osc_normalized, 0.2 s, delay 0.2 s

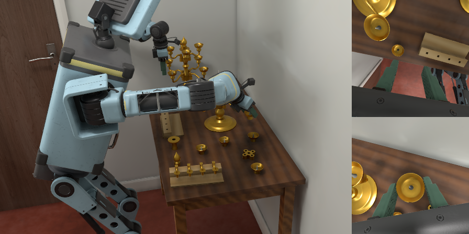R 650 11 166, 51 29 -81, 50 -87 1, 49. L 338 419 232, 0 0 -100, 0 -100 0, 45. Base. Camera 178 -1474 1055, 9 86 -50, 99 -15 -8

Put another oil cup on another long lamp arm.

[-0.255, 0.194, 0.109, 0.009, -0.014, 0.153, 0.30, 0.000, 0.000, 0.000, 0.000, 0.000, 0.000, 0.19, 0.000, 0.000, 0.000]
